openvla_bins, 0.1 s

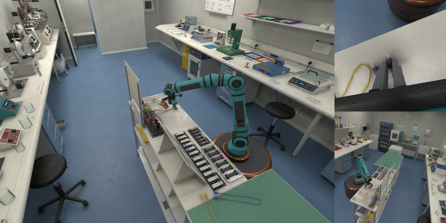R 80 -30 1685, 29 72 63, 29 56 -78, 11. Camera 981, -1 -81 -59

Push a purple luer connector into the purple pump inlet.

128 125 126 128 128 128 0
